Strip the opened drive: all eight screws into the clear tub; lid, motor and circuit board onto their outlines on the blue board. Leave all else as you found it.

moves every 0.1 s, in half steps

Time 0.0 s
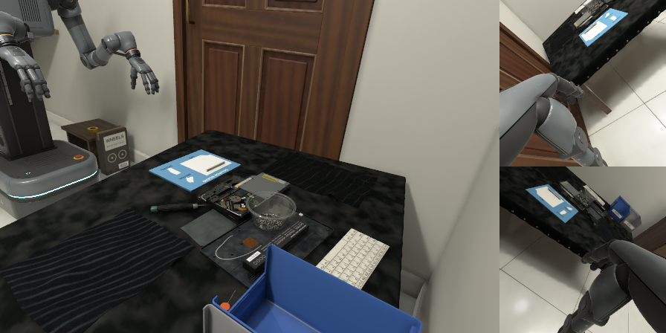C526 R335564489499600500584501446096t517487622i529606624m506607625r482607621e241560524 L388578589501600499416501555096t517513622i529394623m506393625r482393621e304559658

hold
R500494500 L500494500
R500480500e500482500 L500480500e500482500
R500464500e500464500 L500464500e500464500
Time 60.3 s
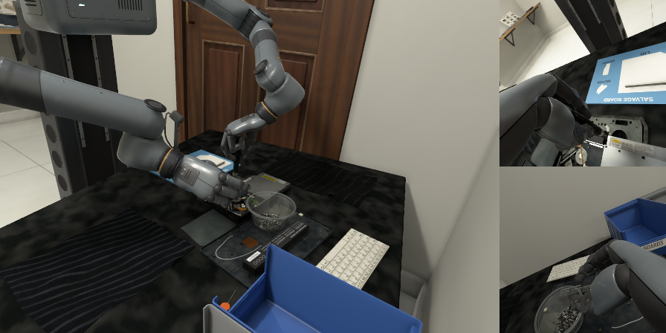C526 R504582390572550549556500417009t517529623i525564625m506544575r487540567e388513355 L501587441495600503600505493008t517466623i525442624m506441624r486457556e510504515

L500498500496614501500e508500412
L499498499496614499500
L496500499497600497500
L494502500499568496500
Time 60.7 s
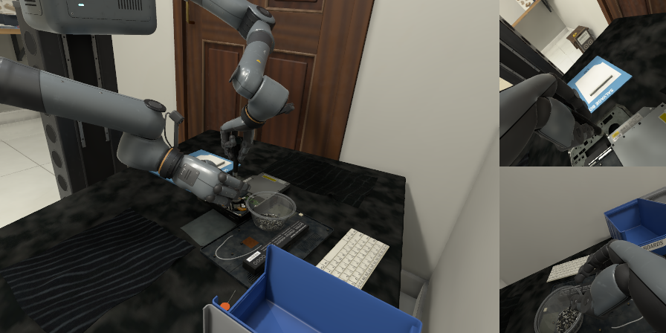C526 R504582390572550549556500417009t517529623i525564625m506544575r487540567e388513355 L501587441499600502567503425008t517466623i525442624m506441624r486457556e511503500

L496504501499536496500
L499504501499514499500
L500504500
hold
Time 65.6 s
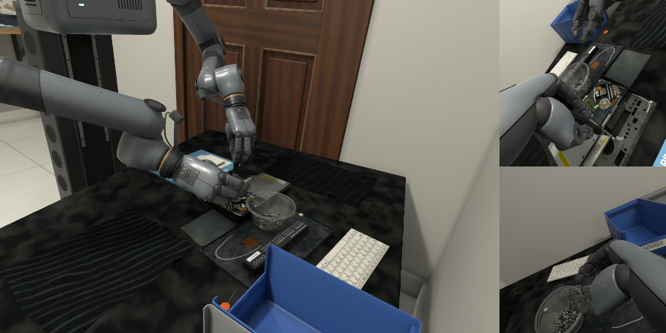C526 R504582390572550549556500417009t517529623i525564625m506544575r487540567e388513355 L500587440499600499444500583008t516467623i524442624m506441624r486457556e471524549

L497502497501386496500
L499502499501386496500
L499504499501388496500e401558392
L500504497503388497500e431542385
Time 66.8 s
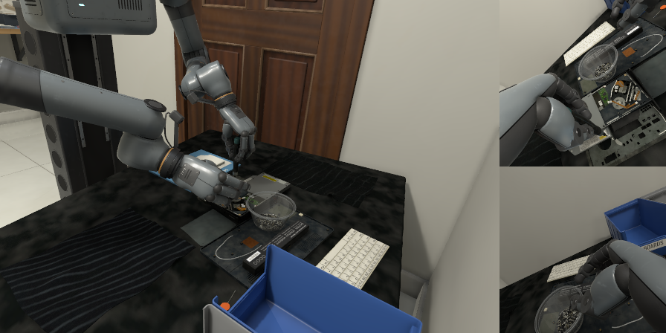C526 R504582390572550549556500417009t517529623i525564625m506544575r487540567e388513355 L501585440498600503417497556008t516467623i524442624m506441624r486457556e458535540

L504496501496614507500
L507496504494612506500
L507496501494606506500
L507496499494596506500
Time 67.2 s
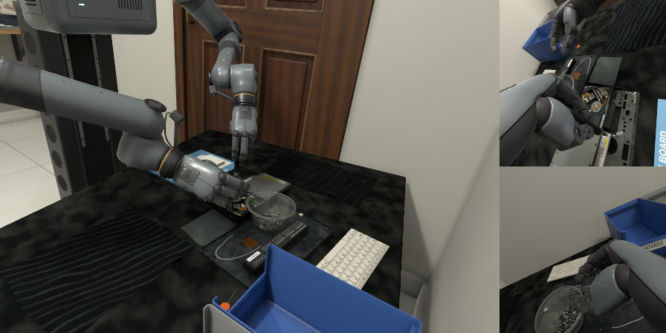C526 R504582390572550549556500417009t517529623i525564625m506544575r487540567e388513355 L501586441497600503494497600008t516467623i524442624m506441624r486457556e486514549

L503494494494592506500
L497496494494592506500
L493496493496592504500
L493496496494598506500
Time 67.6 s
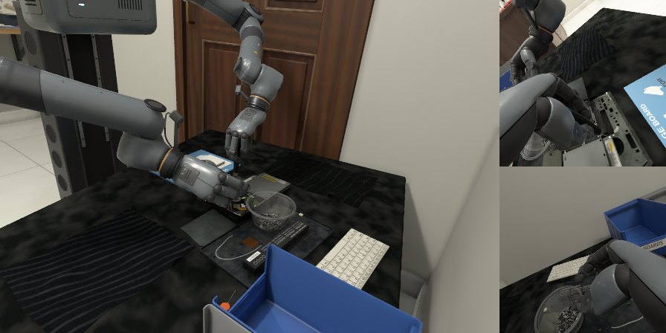C526 R504582390572550549556500417009t517529623i525564625m506544575r487540567e388513355 L500586440497600503559499581008t516467623i524442624m506441624r486457556e503501538

L499498501494608506500
L504498501494614506500
L504498499494616506500e527512398
L501500499496616504500
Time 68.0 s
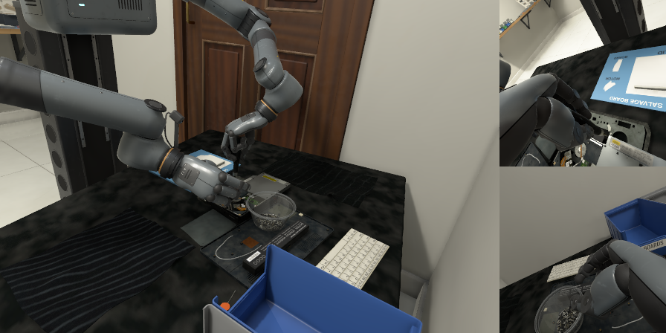C526 R504582390572550549556500417009t517529623i525564625m506544575r487540567e388513355 L501587441496600502599504510008t516467623i524442624m506441624r486457556e509503520

L501500499497616503500
L500498500496616501500
L499498499496616499500e505492426
L496500499497594497500
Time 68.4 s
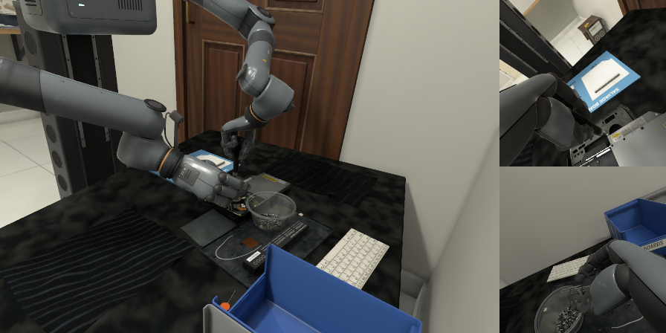C526 R504582390572550549556500417009t517529623i525564625m506544575r487540567e388513355 L502587441498600502574502433008t516467623i524442624m506441624r486457556e511504502

L496502499497562497500
L497504500497530497500
L497504500500512497500
hold
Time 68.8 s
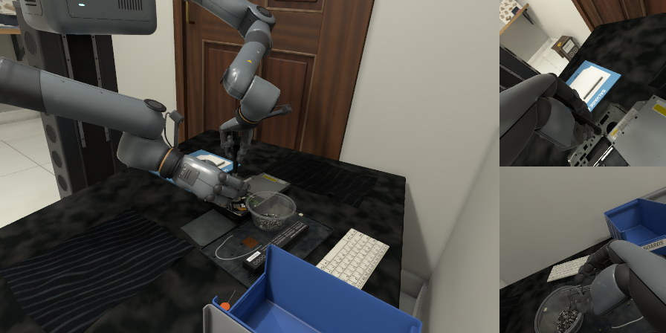C526 R504582390572550549556500417009t517529623i525564625m506544575r487540567e388513355 L501588441500600501558501419008t516467623i524442624m506441624r486457556e511503498

L499502499500500500500
L500500500
hold
hold
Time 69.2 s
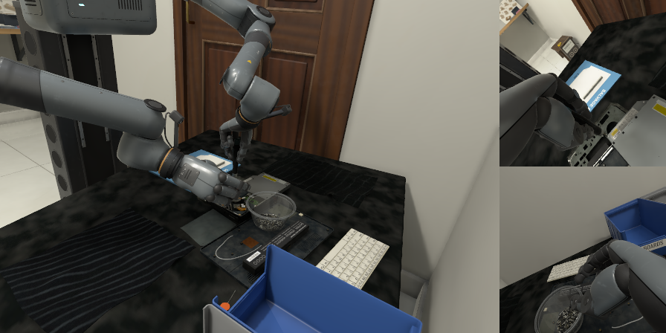C526 R504582390572550549556500417009t517529623i525564625m506544575r487540567e388513355 L501588441500600501558500419008t516467623i524442624m506441624r486457556e511503498

hold
L500498500
L501496501
L503498500
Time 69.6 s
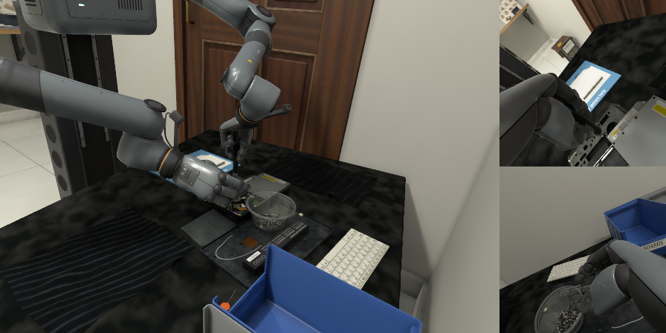C526 R504582390572550549556500417009t517529623i525564625m506544575r487540567e388513355 L501587441500600501558501419008t516467623i524442624m506441624r486457556e511503499

L501502499
hold
hold
L499500501
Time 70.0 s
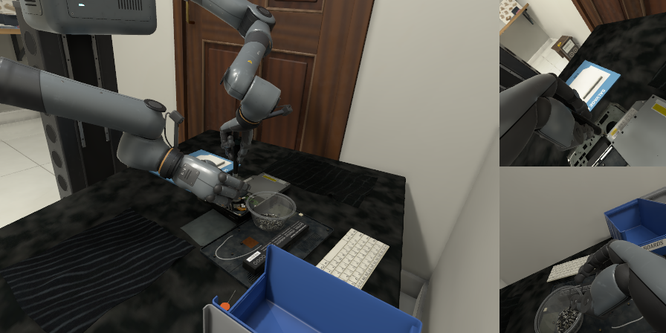C526 R504582390572550549556500417009t517529623i525564625m506544575r487540567e388513355 L501588441500600501558501419008t516467623i524442624m506441624r486457556e511503498

hold
Lt508463481m500517491
L500500500
L500502500500490500500
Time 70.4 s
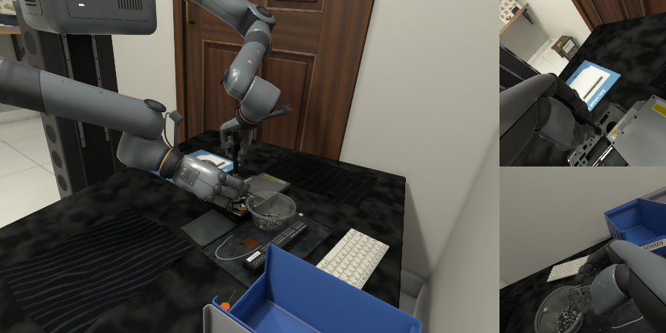C526 R504582390572550549556500417009t517529623i525564625m506544575r487540567e388513355 L501588441500600501559500419008t517467623i524442624m506442624r486457556e511503498

L499502501499472499500
L499504504499444499500
L500504503500414500500
L500502503500396500500e496502569
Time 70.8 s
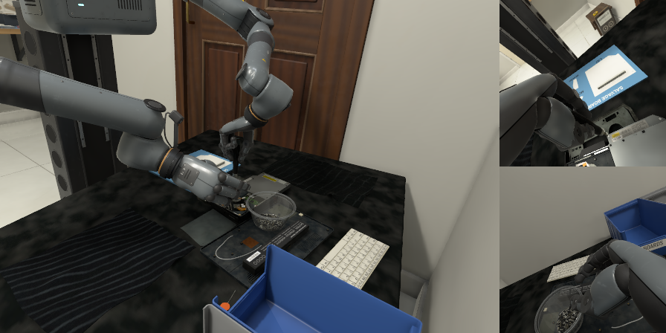C526 R504582390572550549556500417009t517529623i525564625m506544575r487540567e388513355 L501588441501600501591500458008t518466623i525442624m506442624r486457556e510505505

L499502501500390500500
L497502500500390500500
L497502500500388500500
L499502499499388499500t505463482i498523488e477484592
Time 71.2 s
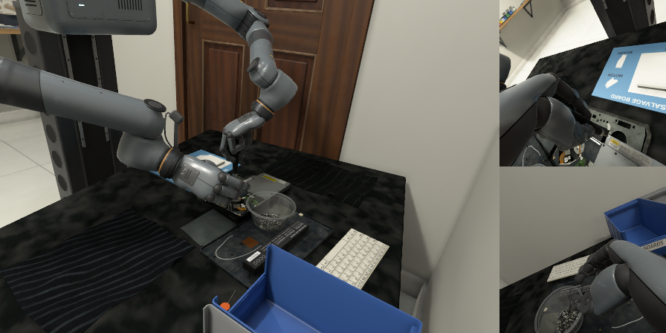C526 R504582390572550549557500418009t517529623i525564625m506544575r487540567e388513355 L500588441500600501592499538008t518466623i525442624m506442624r486457556e508504524

L499502499500388497500
L497502497499392499500
L497502497499400499500
L499500499499406499500e451520561
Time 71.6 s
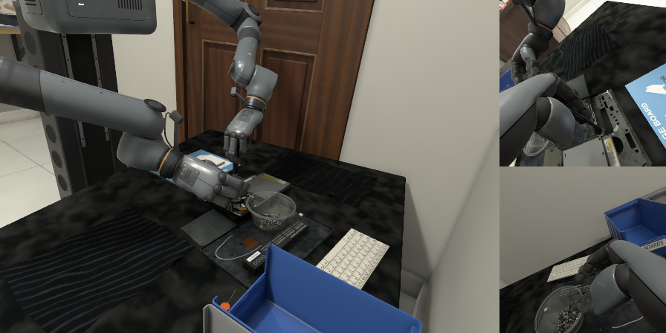C526 R504582390572550549557500418009t517529623i525564625m506544575r487540567e388513355 L500587440500600502539498592008t517466623i525442624m506442624r486457556e502501540

L504502501497408500500
L504502504499404499500e397582550
L501502504500400497500
L500502503499394496500
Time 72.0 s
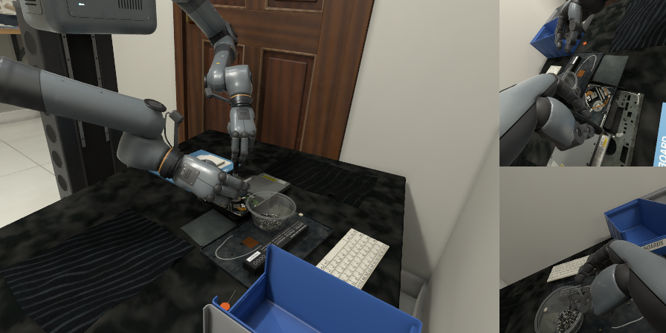C526 R504582390572550549556500417009t517529623i525564625m506544575r487540567e388513355 L500587441498600501468499595008t517466623i525442624m506442624r486457556e482516550

L500502500499390496500
L499502499501388496500
L497502497503388497500
L497502497503386497500e397566396
